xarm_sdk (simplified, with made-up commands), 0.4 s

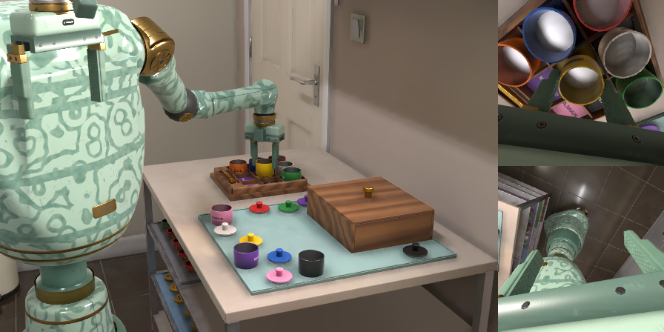R 344 -226 480, 0 0 -100, 0 -100 0, 110. L 27 744 66, 2 -1 -100, 99 15 1, 55. Base. Camera 1042 -780 670, -55 77 -32, 82 57 -1
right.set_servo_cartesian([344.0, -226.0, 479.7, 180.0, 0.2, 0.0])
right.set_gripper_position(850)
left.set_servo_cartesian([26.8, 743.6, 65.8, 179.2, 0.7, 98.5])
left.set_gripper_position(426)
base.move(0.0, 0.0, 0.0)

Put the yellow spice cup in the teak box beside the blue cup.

right.set_servo_cartesian([344.0, -225.6, 479.7, 180.0, 0.3, 0.0])
left.set_servo_cartesian([27.0, 744.0, 51.1, 179.2, 0.6, 98.6])
left.set_gripper_position(381)
